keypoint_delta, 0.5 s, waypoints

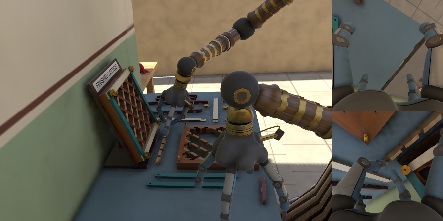R -51 669 1330, -37 93 5, -92 -37 13, 19, tips 0 -19 178, 146 0 158, 0 19 179, -144 0 160. L 136 543 641, 0 100 0, 89 0 -46, 195, tips 0 110 179, 110 0 179, 0 -110 179, -110 0 179. Base. Camera 713, -4 42 91, 100 9 0

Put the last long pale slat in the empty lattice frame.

R500518499490496502511504500t500506501i500500500m500493500r498500498 L500500500 B500500500
